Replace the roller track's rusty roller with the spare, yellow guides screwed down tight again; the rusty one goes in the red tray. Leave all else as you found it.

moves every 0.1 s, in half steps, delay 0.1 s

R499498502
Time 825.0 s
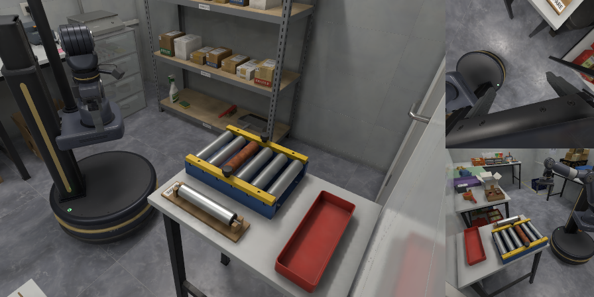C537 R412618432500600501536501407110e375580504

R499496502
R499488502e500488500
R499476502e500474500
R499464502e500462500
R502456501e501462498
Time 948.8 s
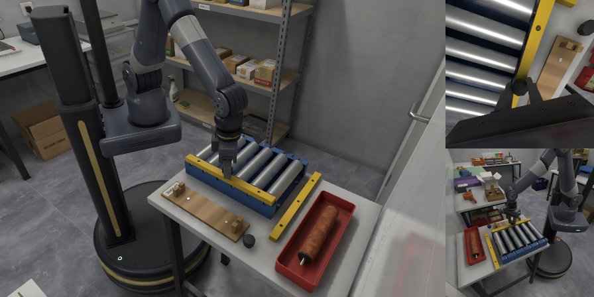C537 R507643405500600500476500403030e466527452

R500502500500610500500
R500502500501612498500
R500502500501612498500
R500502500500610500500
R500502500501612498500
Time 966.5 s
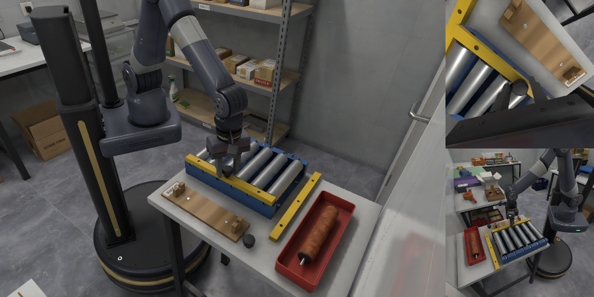C537 R507644405500600500417500444041e466527451

R499500502499394502500
R500498500499394502500
R500498500499392502500
R499500502500394500500
R499500502500392500500
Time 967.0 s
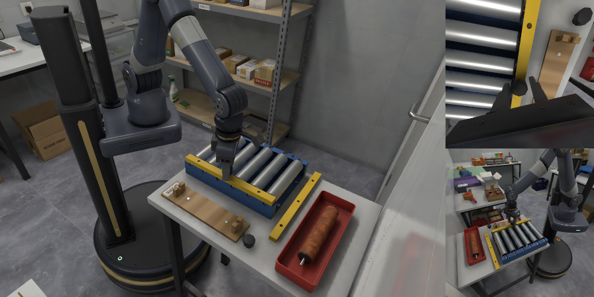C537 R507644405500600500503500400041e466527451

R500500500500394500500
R500498500499392502500
R499498502497394501500
R499498502498404499500
R499500502500442500500
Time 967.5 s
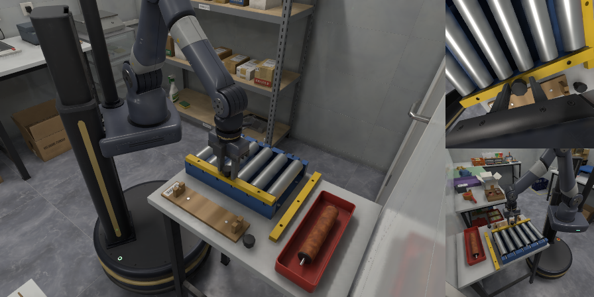C537 R507644405500600500584500446041e466527452

R500500500500480500500
hold
R499498502500500500460
hold
hold
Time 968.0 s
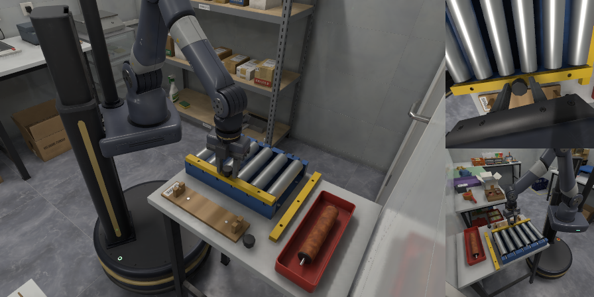C537 R507644405500600500589500454031e466527452

R500500500
R500500500500512500500
R500500500500550500500
R500500500500590500500
R500500500501606498500
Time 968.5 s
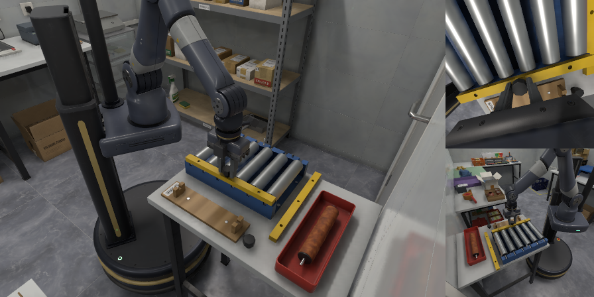C537 R507644405500600500567500426030e466527452

R500500500501612498500
R500500500501612498500
R500500500501612498500
R500500500501612498500
R500500500501610498500
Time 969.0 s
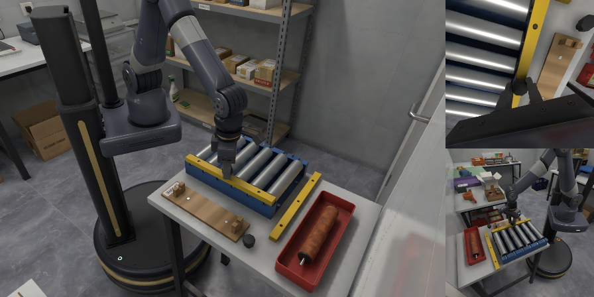C537 R507644405500600500471500404030e466527452

R500500500501612498500
R500500500501610498500
R500500500501610498500
R500500500499612497500
R500500500499610497500
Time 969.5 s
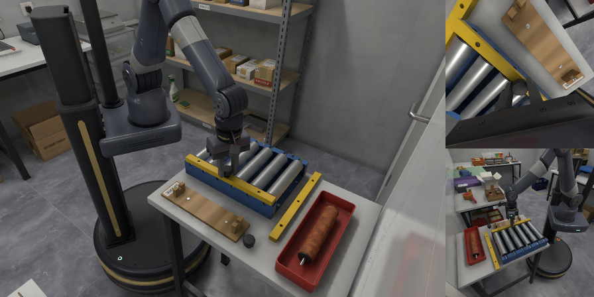C537 R507644405499600500406499466030e466527451

R500500500499610497500
R500500500499610497500
R500500500500610496500
R500500500500596496500
R500500500499580497500
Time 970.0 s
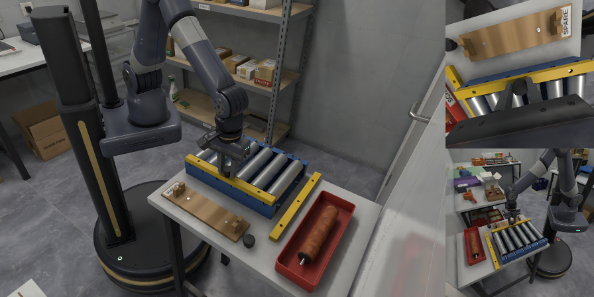C537 R507644405499600501426499567030e466528451

R500500500497566496500
R500500500497554496500
R500500500498544499500
R500500500498534499500
R500500500498520499500
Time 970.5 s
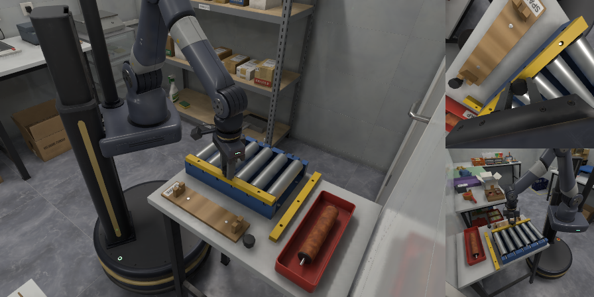C537 R507644405500600501461499592030e466527451

R500500500498512499500
R500500500498510499500
R502500501500510500500
R502500501500508500500
R502500501500508500500
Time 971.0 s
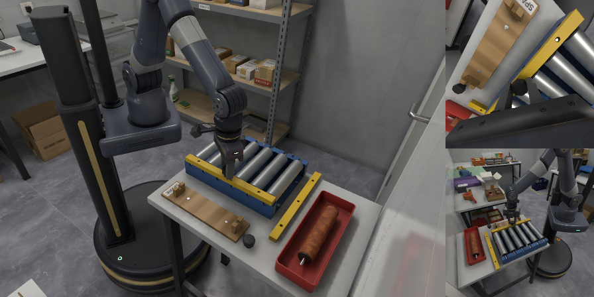C537 R507644405500600500468500595030e466527451

hold
hold
R502500501501504498516
hold
R500500500500504500500
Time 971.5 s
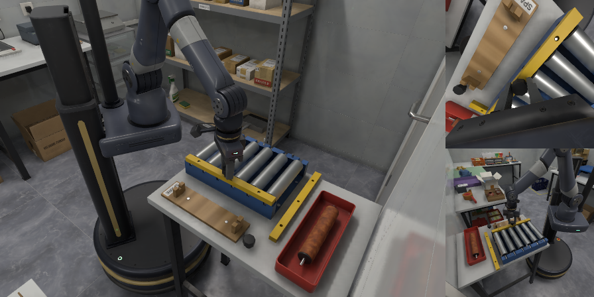C537 R507644405500600500470500595040e466527451

hold
R499496502
R499486502
R502470501
R508450497498494499500
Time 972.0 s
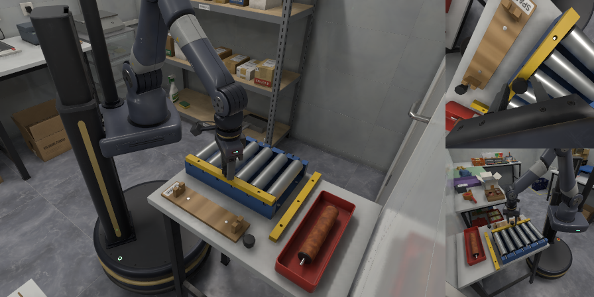C537 R507642405500600500471500596046e465527452

R522438495500488500500
R559448489500476500500
R594466481500466500486
R612484477500464500500
R617496475500464500500
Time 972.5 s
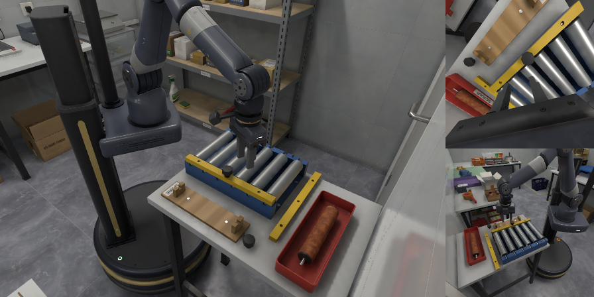C537 R526630401500600500449500586032e472530452

R614508476500464500500
R614520476500464500500
R609538478500464500500
R595556480498466499500
R563566486499476497500
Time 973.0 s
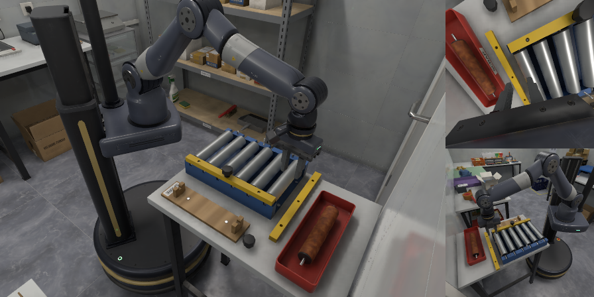C537 R555638395499600500424499565032e492551444

R533566492499484497500
R513550497
R503532499
R498514499
hold
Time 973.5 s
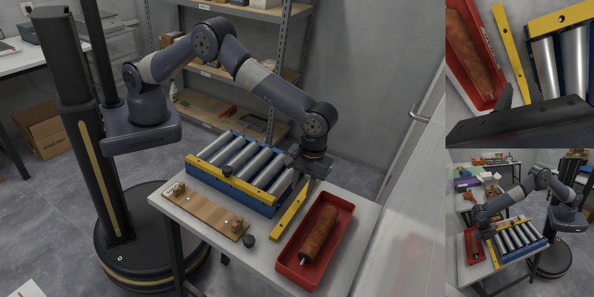C537 R560650394500600500419500559032e496559441

hold
hold
R499498502
hold
R498498504
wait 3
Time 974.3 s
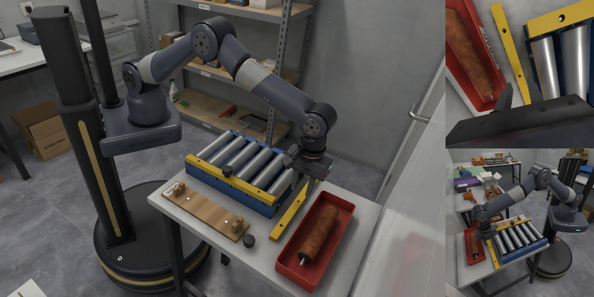C537 R559650394500600500420500559032e496559441

R497510501
R497524501
R497542501
R498550499
R498544499
R499528502
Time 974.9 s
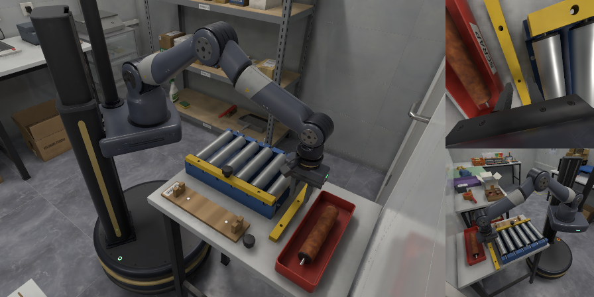C537 R559659394500600500420500559032e498563439

R499514502
R499504502500498500468
hold
hold
hold
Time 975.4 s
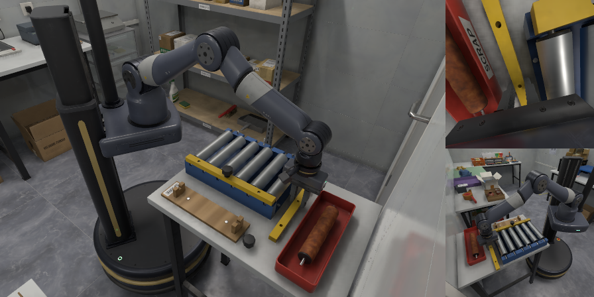C537 R559662394500600500419500559022e499564439

hold
R497496501
R497492501
R499480502
R499466502
R499442502
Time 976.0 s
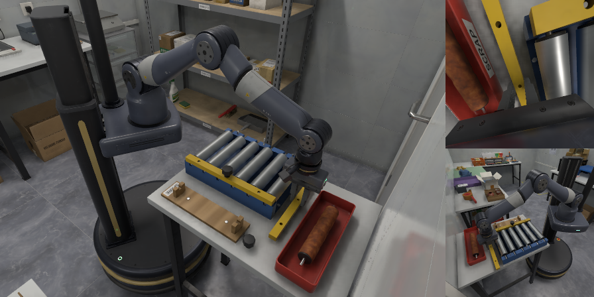C537 R559659394500600500419500559021e498562440

R497420501
R496408503500498500500
R496410509500490500500
R488426530500470500500
R479448552500450500500
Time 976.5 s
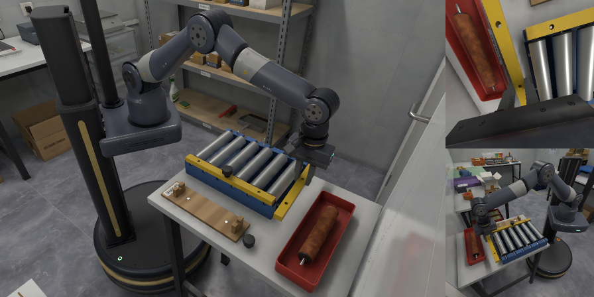C537 R558637397500600500413500550021e493551444

R475464568500440500500
R471476577499440502500
R468484583499440502500
R467488584502440501500
R467494584502442501500
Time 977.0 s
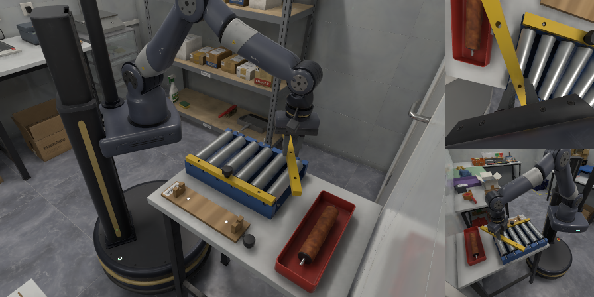C537 R550631417500600500400500495021e485536457

R467498584500442500500
R467500584500440500500
R468502583500438500500
R470508579499440502500
R472514575499440502500
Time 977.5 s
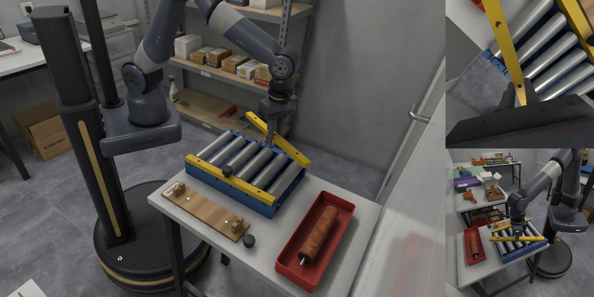C537 R542632439500600499418500443021e477527469

R477520560502446501500
R483526543502454501500
R492528521500476500500
R496528507500492500500
R500516500
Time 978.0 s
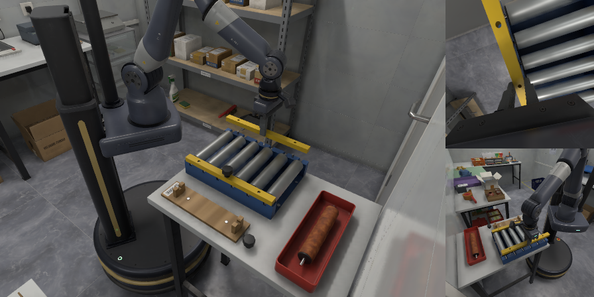C537 R538639449500600500441500419021e477526472

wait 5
R498500499
hold
hold
hold
R500500500
R500504500
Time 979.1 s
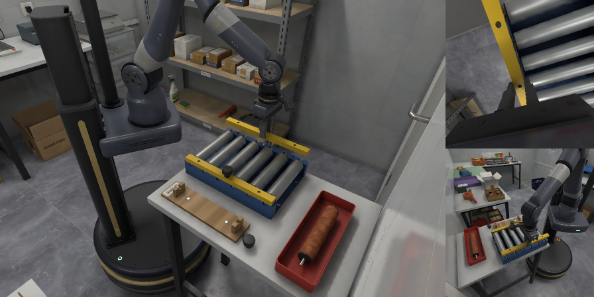C537 R538640449500600500441500420021e478526471

R500508500500498500500
R497510501
R497510501
R500508500
R500508500
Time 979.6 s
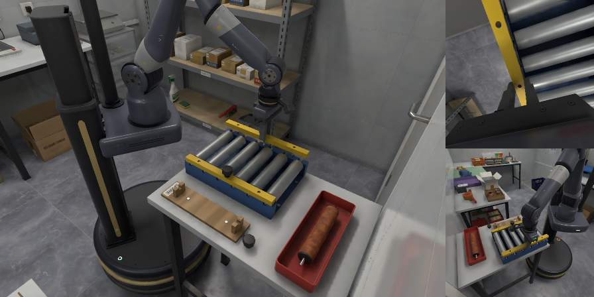C537 R538643449500600500441500419021e479527471

R500508500
R497510501
R497510501
R500508500
R500508500
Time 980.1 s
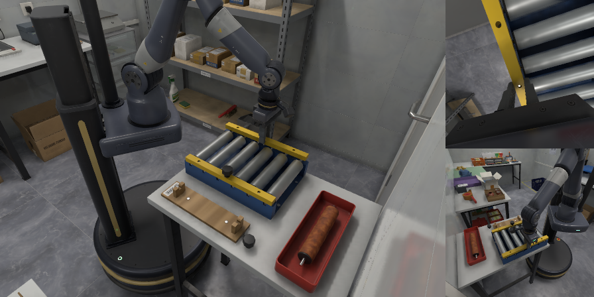C537 R539646449500600500441500419021e481529470

R500508500
R498510499
R498508499
R497508501
R499506502
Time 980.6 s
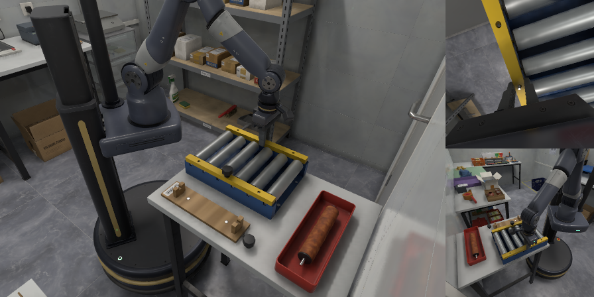C537 R539648449500600500441500419021e482529470

R500504500
hold
hold
R500498500
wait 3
R500500500500500500512
hold
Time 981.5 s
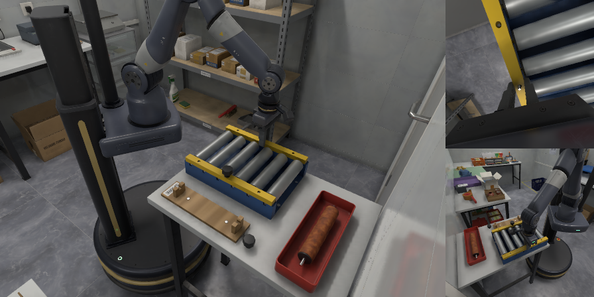C537 R539648449500600500441500419021e482530470

hold
R497498501
hold
R498492499
R498484499
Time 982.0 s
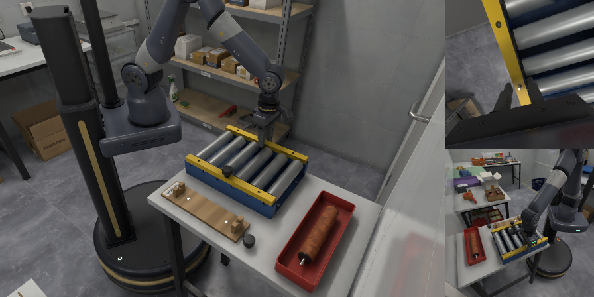C537 R538648449500600500441500419033e482529470

R497464492
R495446482
R490448453
R482462418500500500513
R478474395
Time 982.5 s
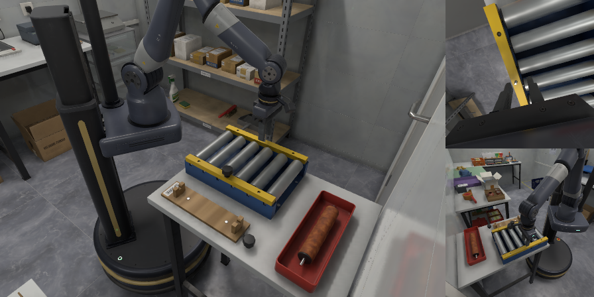C537 R537638441500600500441500419033e476526468

R475482387
R476490386
R477496388
R477498388
R476500390
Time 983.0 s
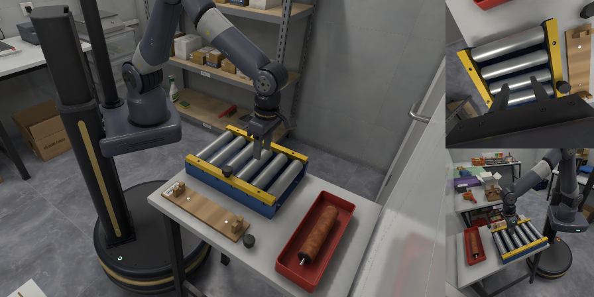C537 R531634411500600501441501419046e475531453

R476504390
R476506390
R477512388
R477518388
R479526394
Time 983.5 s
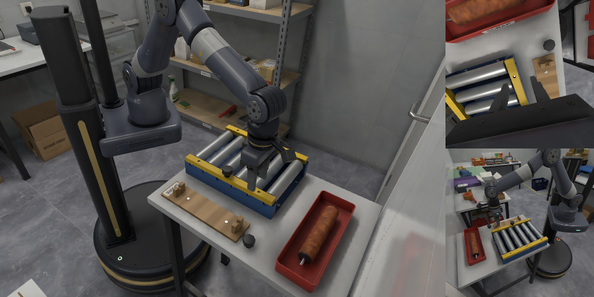C537 R526636384500600501441501419046e475539440

R479536398
R484546419
R489552450
R494546477497502501500
R497536492
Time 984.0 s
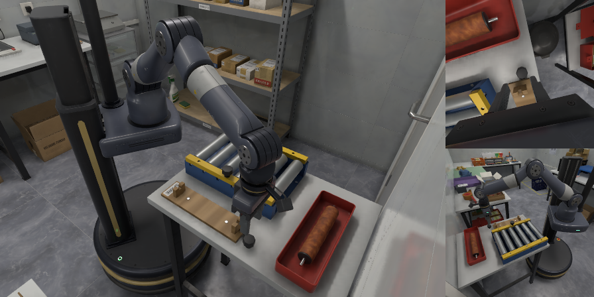C537 R521648360500600501441501419046e477557424

R500518500498500499500
hold
R499498502
hold
hold
R501506503
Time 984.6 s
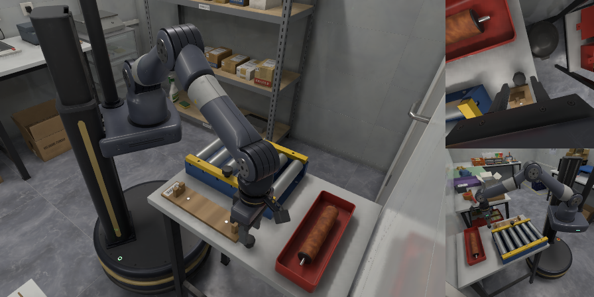C537 R521652359500600500441500419046e477558423

R501514503
R500528500
R500540500
R499538502
R499528502
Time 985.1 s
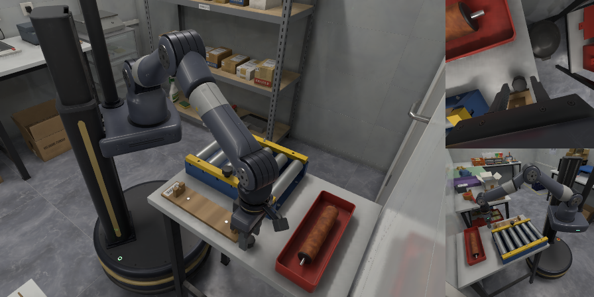C537 R521660359500600500441500419046e479562421

R499514502
R499504502500500500460
R499498502500500500460
R499496502500500500460
R499498502500500500467
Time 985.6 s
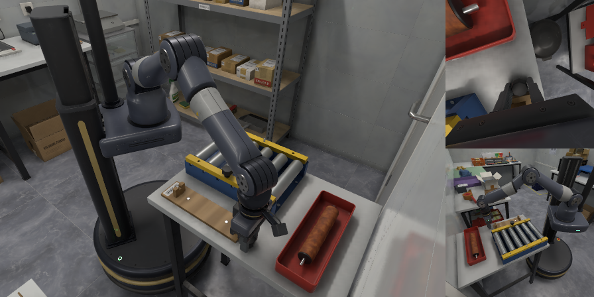C537 R521662359500600500441500419031e479563421

hold
R499496502
R499494502
R499486502
R499476502
R499454502
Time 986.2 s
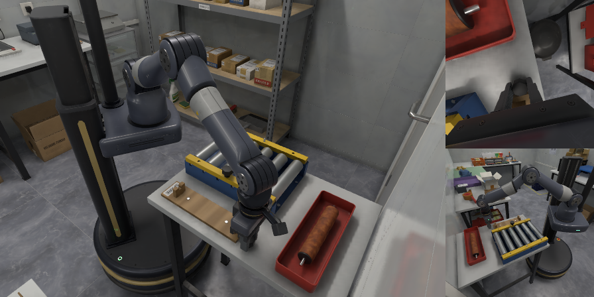C537 R521661359500600500441500419030e479563421

R499430502
R501416512500482500500
R505416527500458500500
R509428549500434500500
R513440573500416500500
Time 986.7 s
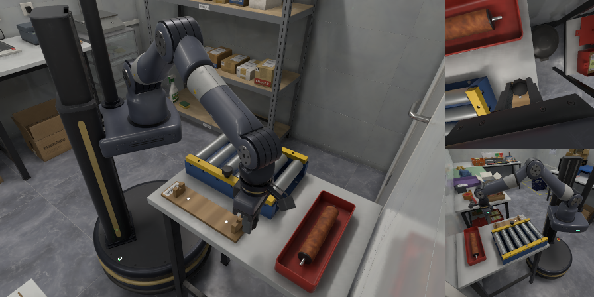C537 R522643361500600500453500412030e476553426

R517456588499410502500
R519468596499408502500
R520478599500408500500
R519482601502408501500
R519486605502406501500
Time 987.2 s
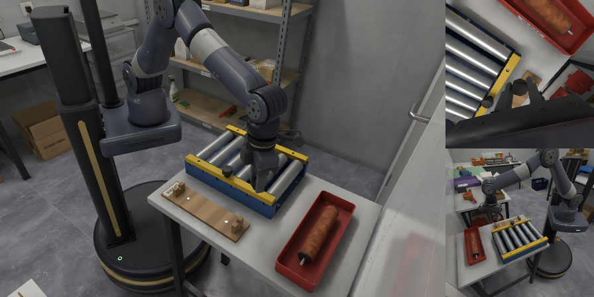C537 R527632387500600500541500409030e474535445

R521490606500406500500
R519494605500408500500
R520496604500410500500
R521500602500410500500
R519504601500410500500
